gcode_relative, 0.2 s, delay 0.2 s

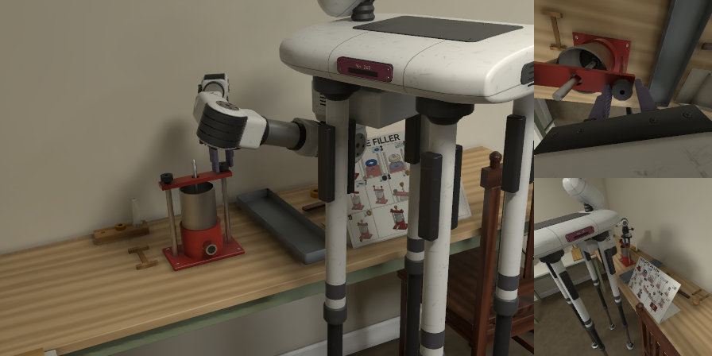R 564 130 256, 0 0 -100, 5 -100 0, 41. Base. Camera -789 1124 894, 70 -60 -38, -66 -75 -5

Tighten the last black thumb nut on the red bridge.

G91 G1 X0.0 Y0.0 Z0.0 A0.0 B0.0 C0.0 S19.6
